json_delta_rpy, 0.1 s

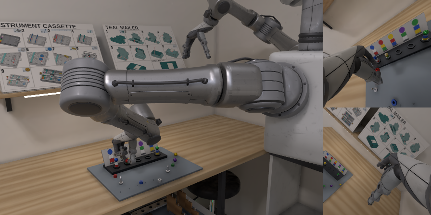R 545 -138 452, 0 0 -100, 100 0 0, 104, tips 9 -10 133, 25 112 135, 7 113 135, -11 113 131. L 589 240 67, 1 -1 -100, -100 0 -1, 2, tips 18 -37 122, 19 -64 124, 7 -48 70, -11 -45 63. Base. Camera -158 824 497, 67 -70 -23, -73 -69 -2

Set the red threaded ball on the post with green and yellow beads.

{"left": {"position": {"x": 9.5, "y": -8.4, "z": -0.2}, "rotation": {"roll": 0.0, "pitch": -0.1, "yaw": 7.2}, "grip": 0.00}}
